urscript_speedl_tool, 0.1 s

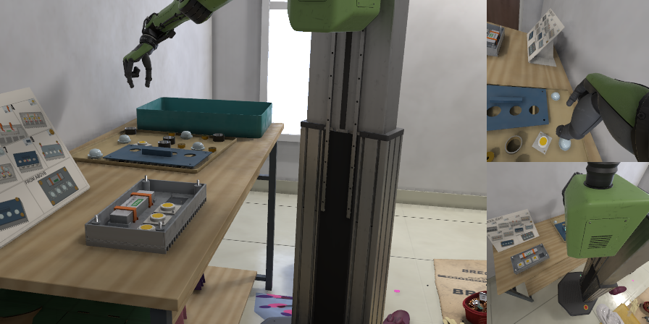R -347 240 1723, 8 99 -14, -73 -4 -68, 28, tips 15 17 125, 15 76 125, 6 43 74, -10 40 66. Base. Camera 461, 0 28 96, 100 -2 0

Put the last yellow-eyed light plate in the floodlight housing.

speedl(in_tool([-0.022, -0.007, 0.106, 0.00, 0.00, 0.00]), a=5)
rq_move(182)
set_thumb([0.000, 0.000, 0.000])
set_index([0.000, 0.000, 0.000])
set_middle([0.000, 0.000, 0.000])
set_ring([0.000, 0.000, 0.000])
set_base([0.000, 0.000, 0.00])
